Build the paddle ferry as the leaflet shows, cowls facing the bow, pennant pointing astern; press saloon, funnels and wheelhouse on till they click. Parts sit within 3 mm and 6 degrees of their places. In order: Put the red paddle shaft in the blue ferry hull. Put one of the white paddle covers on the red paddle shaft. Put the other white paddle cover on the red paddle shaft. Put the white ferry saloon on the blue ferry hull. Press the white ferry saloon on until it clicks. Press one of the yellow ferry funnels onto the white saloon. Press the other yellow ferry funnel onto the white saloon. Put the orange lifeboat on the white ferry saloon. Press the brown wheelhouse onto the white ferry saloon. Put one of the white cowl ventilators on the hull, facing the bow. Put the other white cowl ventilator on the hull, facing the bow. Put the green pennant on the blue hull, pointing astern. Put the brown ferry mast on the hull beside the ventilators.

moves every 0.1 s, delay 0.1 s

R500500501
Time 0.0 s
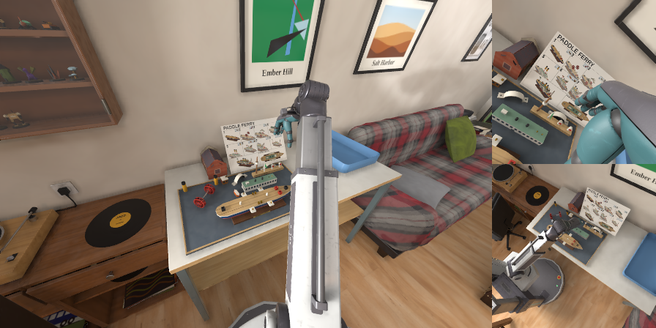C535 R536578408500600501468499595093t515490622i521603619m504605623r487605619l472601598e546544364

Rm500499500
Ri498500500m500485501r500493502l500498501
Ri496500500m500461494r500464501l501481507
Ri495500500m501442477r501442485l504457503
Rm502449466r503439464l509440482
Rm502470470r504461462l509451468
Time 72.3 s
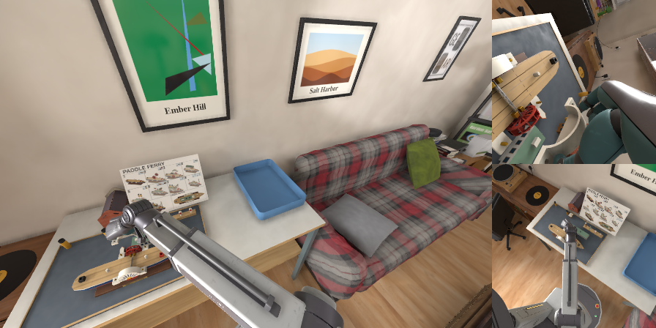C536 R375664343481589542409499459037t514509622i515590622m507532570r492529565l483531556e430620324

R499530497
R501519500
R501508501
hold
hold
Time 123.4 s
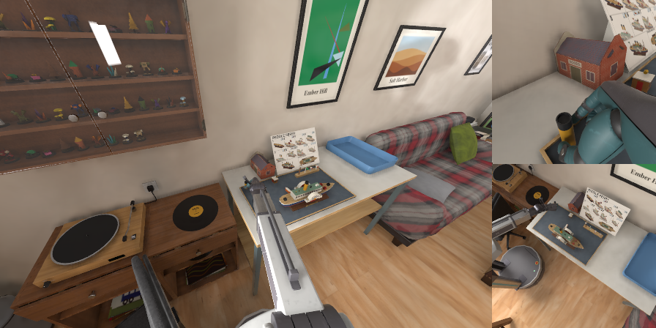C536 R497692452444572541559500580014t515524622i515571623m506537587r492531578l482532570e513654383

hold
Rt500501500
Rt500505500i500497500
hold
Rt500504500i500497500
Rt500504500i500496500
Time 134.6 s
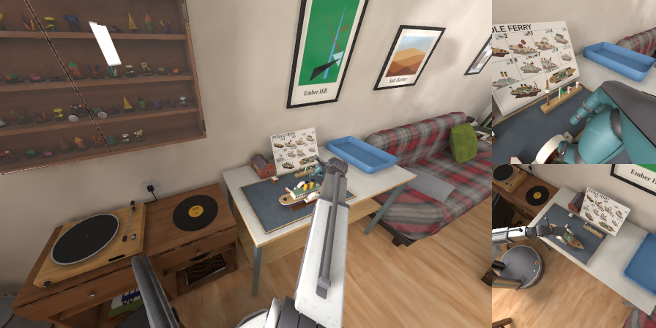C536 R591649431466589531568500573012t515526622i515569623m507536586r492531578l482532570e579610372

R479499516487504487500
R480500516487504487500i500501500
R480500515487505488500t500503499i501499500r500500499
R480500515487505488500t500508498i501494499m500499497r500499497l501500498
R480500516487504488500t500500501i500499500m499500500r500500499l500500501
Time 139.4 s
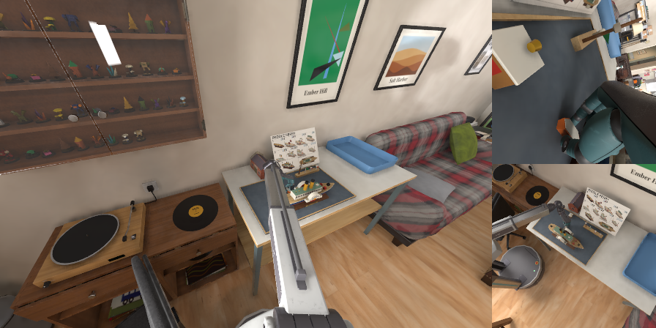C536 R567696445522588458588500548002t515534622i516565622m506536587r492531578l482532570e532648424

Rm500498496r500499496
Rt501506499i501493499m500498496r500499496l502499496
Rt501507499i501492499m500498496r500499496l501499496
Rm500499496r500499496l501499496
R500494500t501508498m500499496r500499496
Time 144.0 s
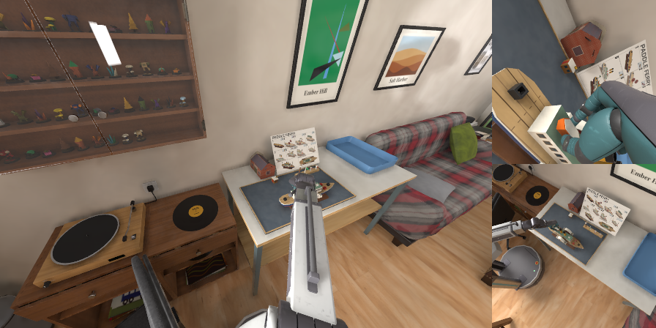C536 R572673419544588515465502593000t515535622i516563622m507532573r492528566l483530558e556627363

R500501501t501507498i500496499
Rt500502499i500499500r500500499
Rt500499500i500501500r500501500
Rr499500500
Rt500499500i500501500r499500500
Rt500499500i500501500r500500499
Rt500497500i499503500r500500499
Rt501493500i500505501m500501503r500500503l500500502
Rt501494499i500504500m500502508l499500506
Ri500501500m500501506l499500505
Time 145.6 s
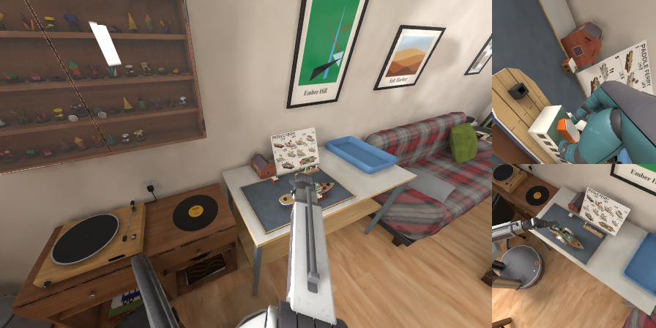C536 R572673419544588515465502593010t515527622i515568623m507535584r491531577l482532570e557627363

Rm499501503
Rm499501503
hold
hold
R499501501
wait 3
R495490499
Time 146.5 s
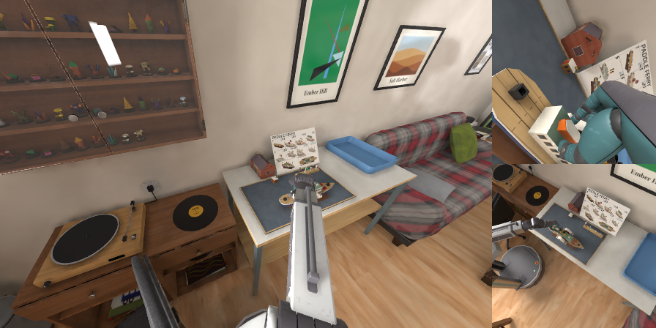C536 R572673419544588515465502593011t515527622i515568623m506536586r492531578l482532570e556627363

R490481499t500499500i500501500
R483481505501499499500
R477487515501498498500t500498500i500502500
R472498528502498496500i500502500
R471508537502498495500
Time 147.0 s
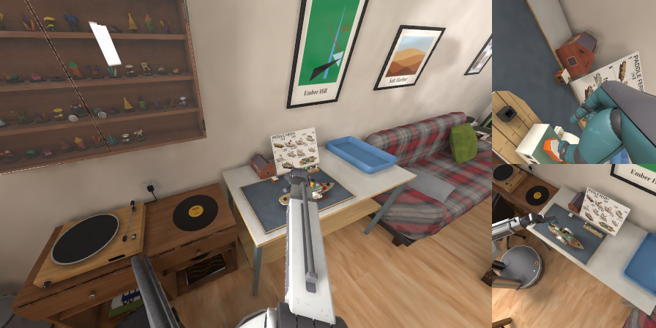C536 R563666425547587517463502593013t515525622i515570623m506536587r492531578l482532570e548622368

R474505536503497495500t500498500i500503500
R478495531503497495500i500502500
R479494529503497495500t500496500i500504500
R478499530503497495500t500498500i500502500
R479508528503497495500t500496500i500504500
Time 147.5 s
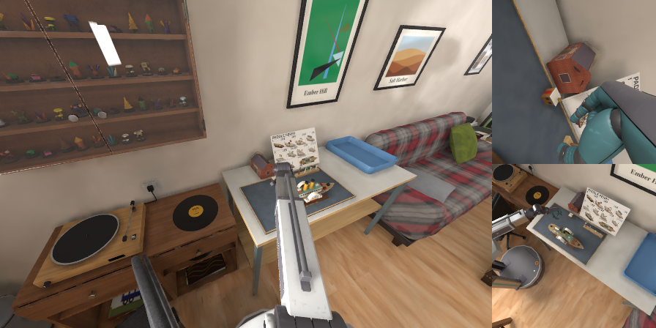C536 R550666442554581523459501591018t515522622i515573623m506536587r492531578l482532570e536624382

R481516526503498496500t500498500i499502500
R481523526503498496500t500497500i499503500
R481527528503498496500
R480529527502498497500t500497500i500503500
R482528525502498497500t500499500i500501500
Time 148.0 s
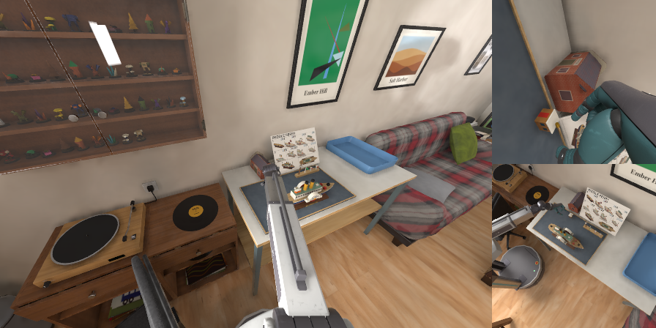C536 R540678457559576529456501590023t515519622i515576623m506536587r492531578l482532570e526636394

R485523520502498498500t500498500i500502500
R490516514501499499500
R495508507
R498503503
hold
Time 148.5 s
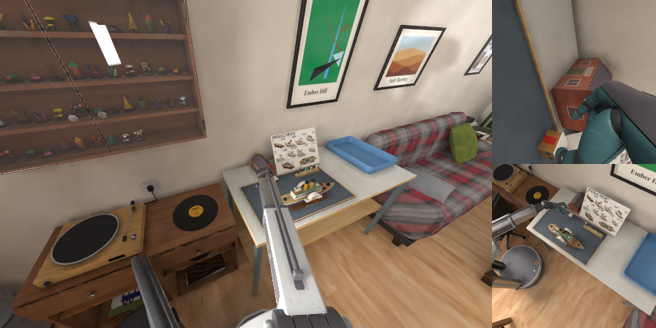C536 R536685463560574531454500589025t515517622i515578623m506536587r492531578l482532570e522644400

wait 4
R501499500
hold
hold
hold
R505505502501500499500
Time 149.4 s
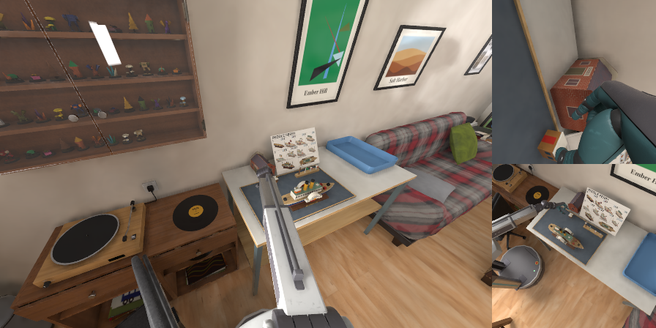C536 R536685463560574531454500589026t515517622i515578623m506536587r492531578l482532570e522643400

R511510505
R516514507
R517514507
R516514507
R514513507
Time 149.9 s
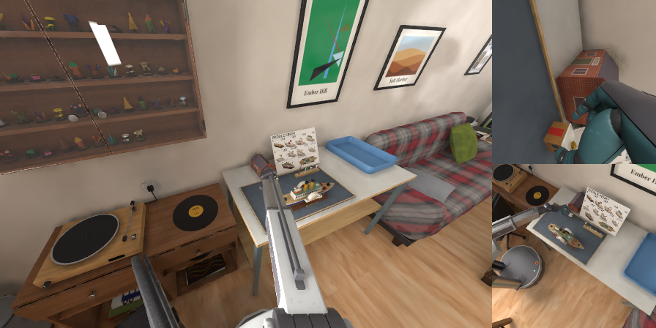C536 R543691466561573531454500589026t515517622i515578623m506536587r492531578l482532570e528649402

R511510506
R508506505
R504503502
hold
hold
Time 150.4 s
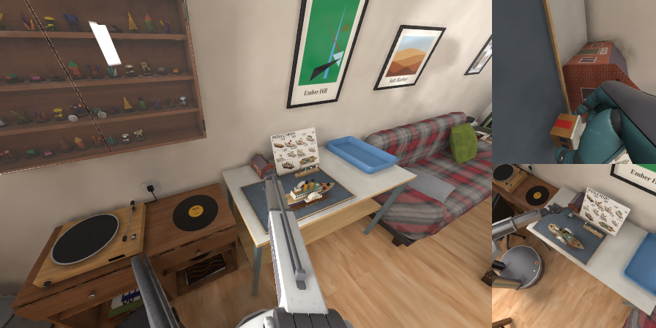C536 R547694468561573531454500589026t515517622i515578623m506536587r492531578l482532570e531652404

Rt500504500i500496500
Rt500506500i500495500
Ri500495500
R500501501t500504500i500495500
Rt500504500i500496500
Rt500504500i500495500
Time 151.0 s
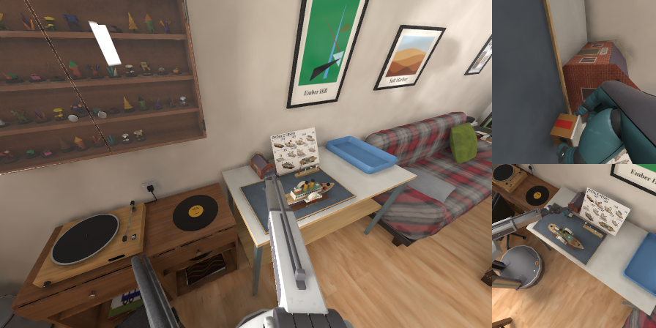C536 R547694468561573531454500589017t515522622i515572623m506536586r492531578l482532570e531652404

Rt501503499i500497500
Rt501507498i501492499m501499497r500499497l501500498
R500500500t501509497i501490498m501498496r500499496l502499496
Rt501512497i501489498m500498496r500499496
Rm500498496r500499496l502499496
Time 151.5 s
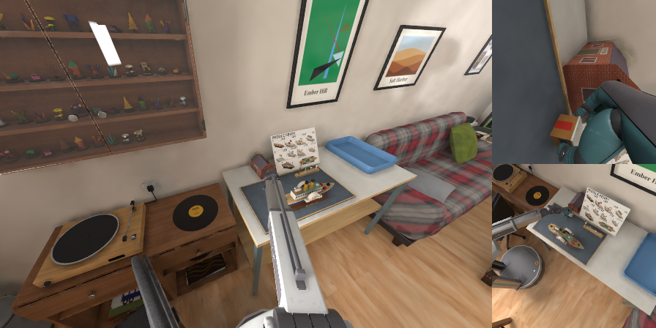C536 R547694468561573531454500589014t515523622i515570623m507535583r492530575l483531567e531652404

Rm500498496r500499496l501499496
Rm500499496r500499496l501499496
Rm500499496r500499496l501499496
Rm500499496r500499496l501500496
R500494501m500499496r500499496
R500483501m500499496r500499496
R504472501m500499496r500500496l500501498
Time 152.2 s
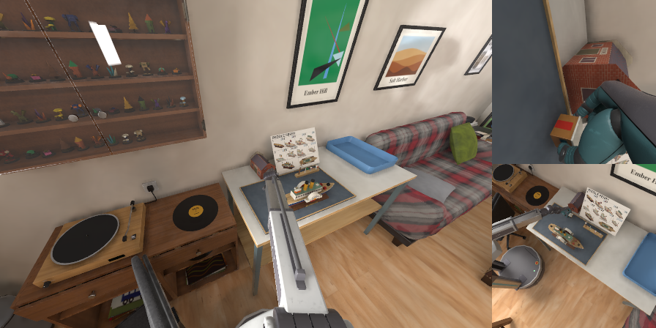C536 R547693468561573531454500589013t515523622i515570623m507533575r492528568l484530559e531649404

R512464501
R522461502500501499500m500500497
R531460503500502499500r500500497
R536460503
R538460503500501500500
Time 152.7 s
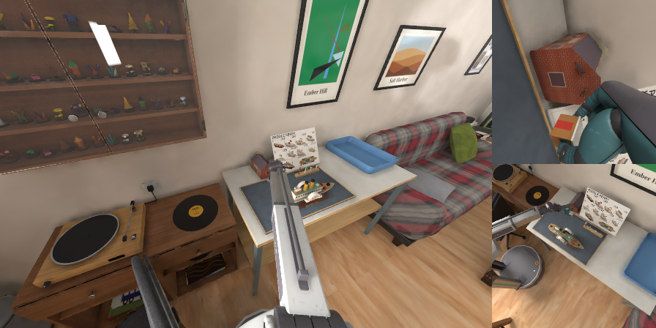C536 R558673469562573530456500590013t515523622i515570623m507532571r492528565l483531557e541632405

R539465502500502500500
R541472498
R540481494500502499500
R536491491500503499500
R533497487500503499500
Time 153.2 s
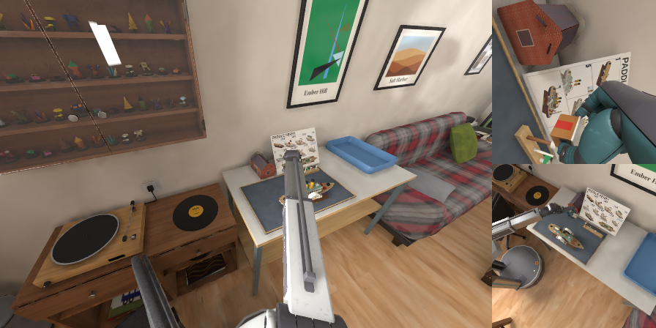C536 R579658467563573528458500591013t515523622i515570623m507532571r492528564l483531557e558621404

R532500482500503499500
R530501476500503499500
R528502472499503500500
R526504466499502500500
R524507459499502499500
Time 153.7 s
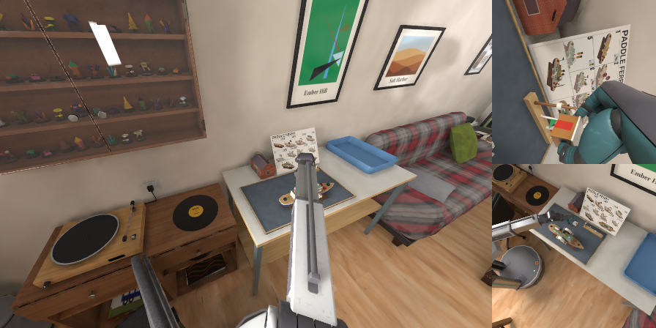C536 R595658455564572525463501593013t515523622i515570623m507532571r492528564l483531557e569622392

R522509455500502499500
R520510455500502500500
R516512465499502500500
R509515481
R503513493
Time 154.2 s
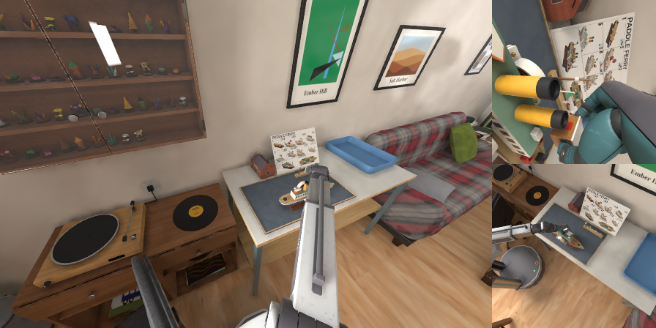C536 R605664434565572523466501594013t515523622i515570623m507532571r492528564l483531557e575627374

R500507498
hold
hold
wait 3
R499500502
hold
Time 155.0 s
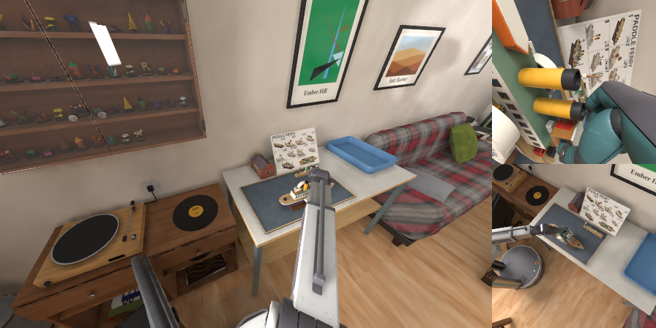C536 R606667433565572522466502594013t515523622i515570623m507532571r492528564l483531557e575628373

R499500501
hold
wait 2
R499502501500501500500
R499505501
R500506501
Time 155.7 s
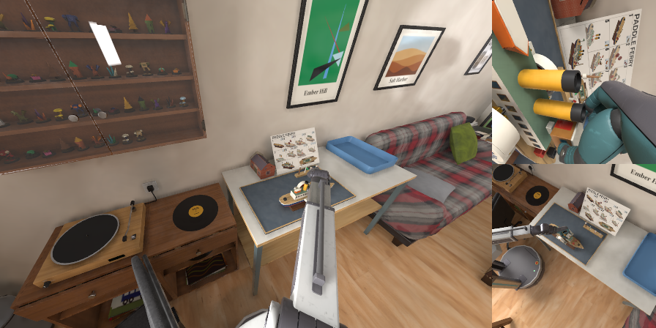C536 R605668433566572522467502594013t515523622i515570623m507532571r492528564l483531557e575629374

R500506501
R500506501
R499505500
R499505500
R499505501
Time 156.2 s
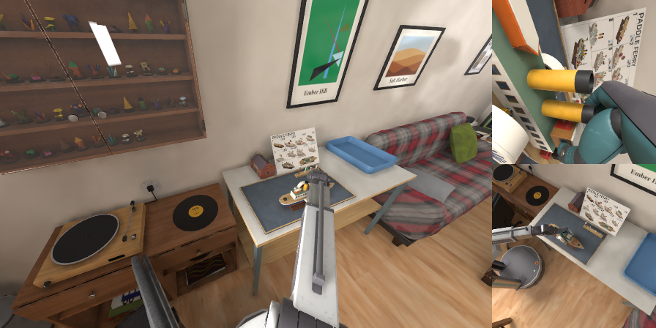C536 R606671433566572522467502594013t515523622i515570623m507532571r492528564l483531557e575631374

hold
R500502501
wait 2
Rt502516496i502485498r499501499l501500501
Rt504529489i505471492m500501502r499501500l501500503
R500505501t506543479i508456482
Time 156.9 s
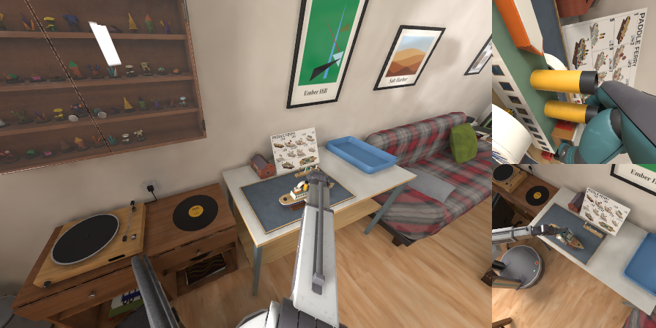C536 R606671433566572522467502594012t514524622i515569623m507532571r492529565l483531557e575632374

R500509500t507545476i509453478m500500501r500501499l500500501
R500511500m500500499r500500498
R500513501t510544477m500500498r500500497
R501512501499500501500t510544477l501500500
hold
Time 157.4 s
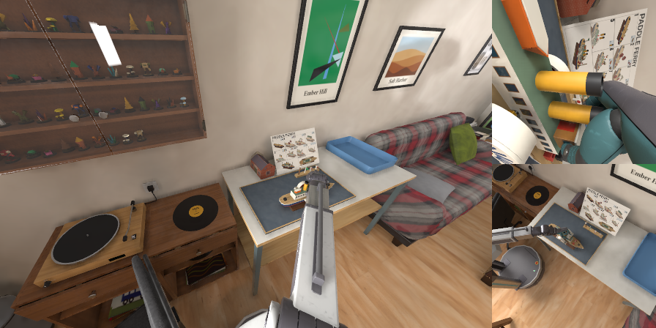C536 R606672433566572523467500594011t510526621i515570623m507533571r492529564l483531557e575634374

R501511502
hold
Rt510541479i509456481m500500499l501500500
R501508502t509534485i507463487
R501504502t508526491i505472492
R501501502t507522493i504477494
R501500501t505516496i503484497
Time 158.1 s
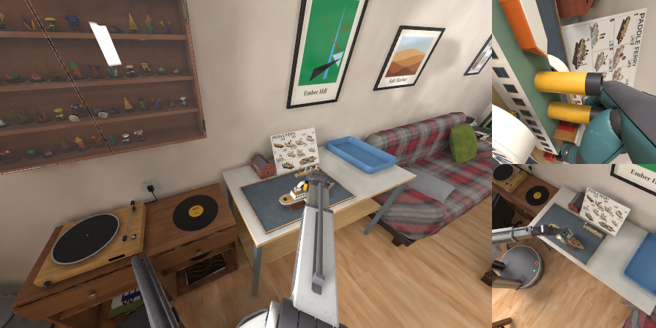C536 R605672433566572522467501594012t511524622i516569623m507533570r492529564l483531557e575633374

R501500501t500506498i500495499r500500499l501500500
Rt498501500i499500500r500500501l500500501
Rt498500500i499501500r499500500l500500501
Rr499500500l500500501
Rt499500499i500501500r500500499l501500500
Rt499498499i500503500l501500500
Rt501494499i500507500m500500504r500500503l500500503
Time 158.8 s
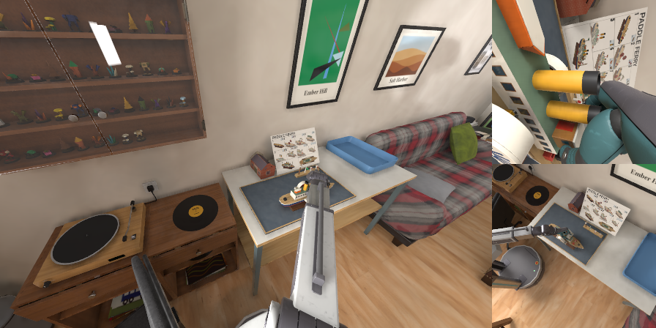C536 R606672433565573522467501594015t511522622i515572623m507533570r492529565l483531557e575632374

Rt503495500m500501505r499501507l500499506
Rt504497501i500503500m500502511r499501506l500501507
Rt503500501i500499500m500501506l500500507
Rm499500508r500501503l500502508
Rt501501500i500499500m499502507r500501503
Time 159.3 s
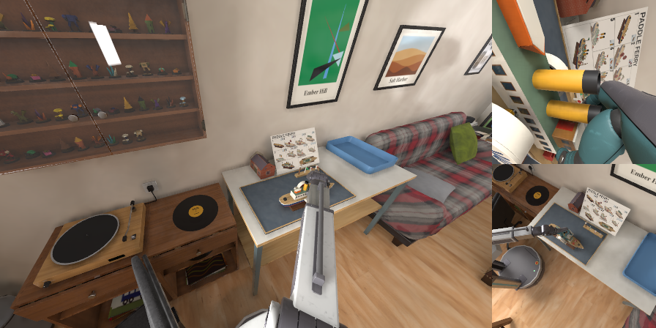C536 R606672433565573522467501594023t514517622i515577623m507534579r492530572l482531564e575632374

Rr500501503l500502505
Rm500501503r499501503
R499499500m500501502
R495492499r500500502
R491483498t500501500
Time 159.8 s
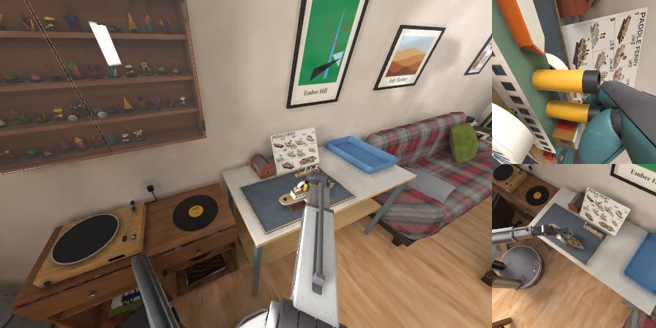C536 R606672433565573522467501594023t515518622i515577623m506535586r491531577l481532570e575632374

R489477497
R491476498i500497500
R497481500i500496500
R503488502t501505499i501491499m500500498r500500498l501500499
R506495503t500501500i500496500m500501500r500500499l500500501
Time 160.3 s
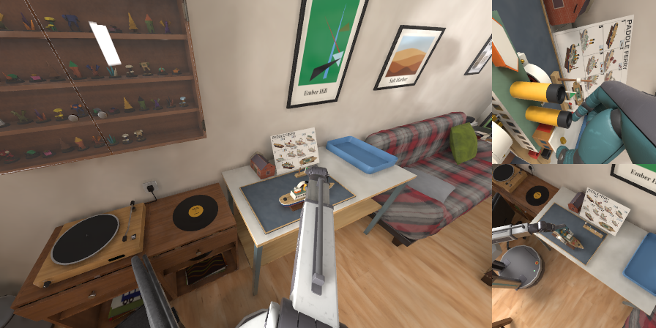C536 R602661432565573522467501594021t515519622i515574623m506536587r492531578l482533570e572623372

R506499503t500503500i500497500m500500501
R506499503t500503500i500499500m500500501l500500501
R506499503t500504500i500498500
R504499502t500504500
Rt500501500i500498500
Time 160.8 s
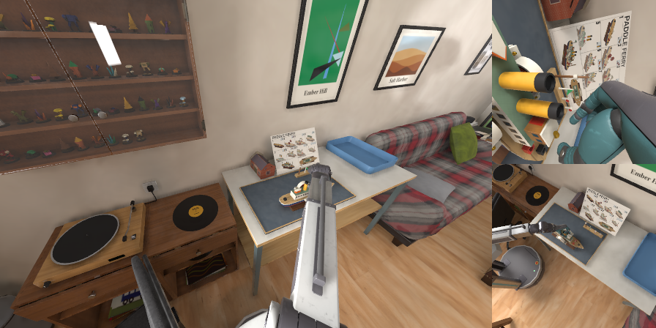C536 R605660433565573522467501594013t515524622i515568623m506536587r492531578l481532571e575622374

Rt500506499i500493499m500499497r500499498l501500498
Rt500502500i499500500m500500499r499500500l501500500
Rm500500501
Rr500500501 B500498500
Ri500502500m500500501 B499493500
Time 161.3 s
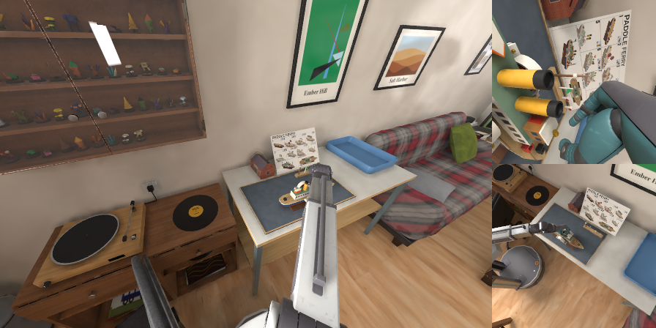C536 R606659433565573522467501594009t515527622i515567623m506536586r491531578l482532570e575622374

B499488500
B498483500
B498478500
B497473500
B497469500
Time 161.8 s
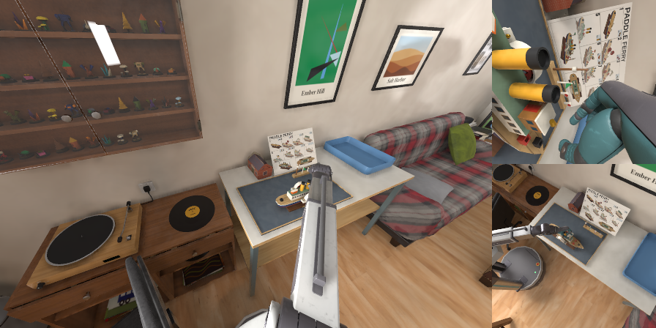C536 R609657440565572523465501594010t515527622i515568623m506536587r491531578l482532570e582619381

B496465500
B496461500
B495456500
B495453500
B495449500
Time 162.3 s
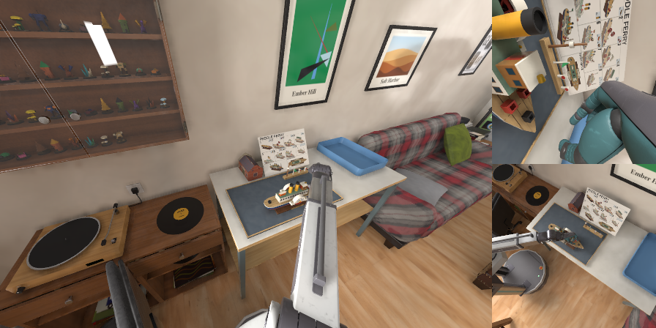C536 R615659441565572523466501594010t515527622i515568623m506536587r491531578l482532570e588621382

B495446500
B494443500
B493440500
B493438500
B493436500
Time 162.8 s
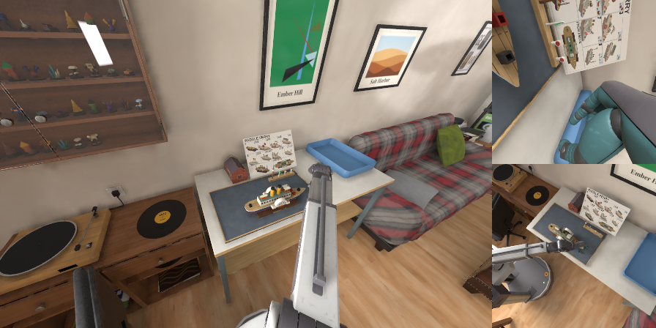C536 R614658438565572522466501594010t515527622i515568623m506536587r491531578l482532570e587621380

B493435500
B493433500
B493432500
B493431500
B493432500
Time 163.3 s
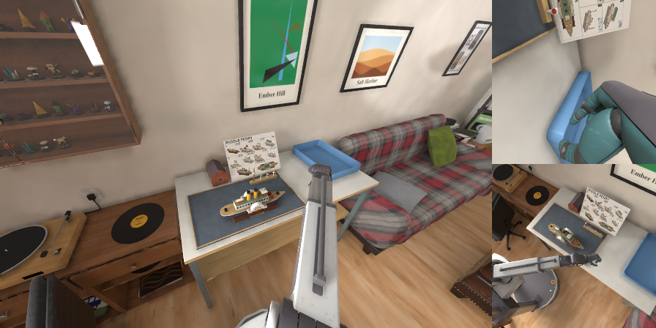C535 R615657442565572522467501594010t515527622i515568623m506536587r491531578l482532570e588620384

B493432500
R499500501 B493433499
B493434499
B493435500
B493436500
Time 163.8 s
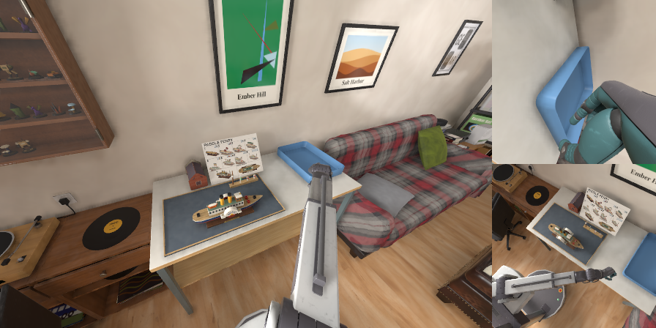C536 R616660441565573523465501594010t515527622i515568623m506536587r491531578l482532570e589622382

B494438500
B494441500
B494444500
B494447500
B495450500
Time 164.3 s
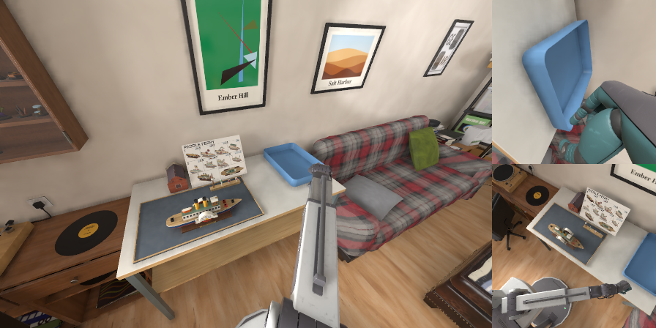C535 R614656440565573522467501594010t515527622i515568623m506536587r491531578l482532570e586619381

B495453500
B495457500
B496462500
B497466500
B497470500
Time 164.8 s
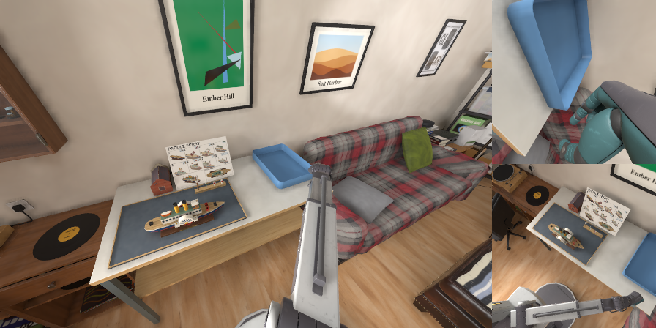C535 R612656443565573523466501594010t515527622i515568623m506536587r491531578l482532570e584618384

B497474500
B498480500
B498485500
B499489500
hold
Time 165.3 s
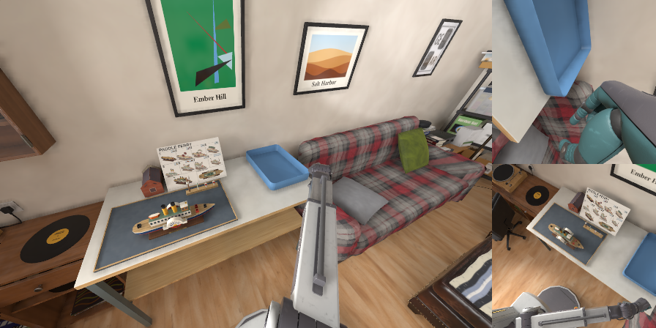C536 R615661437565573522466501594010t515527622i515568623m506536587r491531578l482532570e586623378

hold
hold
hold
hold
R489501502500503503500
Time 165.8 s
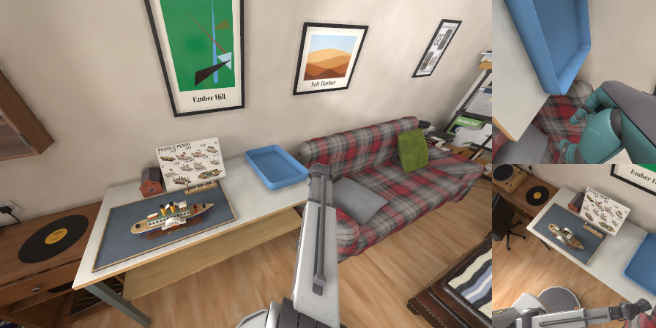C536 R615661437565572522466501594010t515527622i515568623m506536587r491531578l482532570e585623377

R476502503499506506500
R463503504498509508500
R454505505498511511500
R449505505499512512500
R448505505498512513500
